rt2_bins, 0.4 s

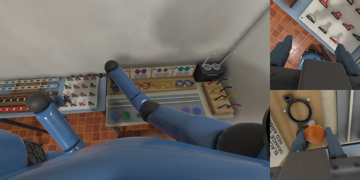R 522 94 53, -1 -1 -100, -100 -1 1, 45. L 369 399 155, 32 20 -93, 53 -85 0, 94. Base. Camera 95 -4 801, 47 -3 -88, -6 -100 0

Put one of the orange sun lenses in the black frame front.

0 146 141 123 128 128 128 147 128 128 128 128 128 128 0 128 128 128
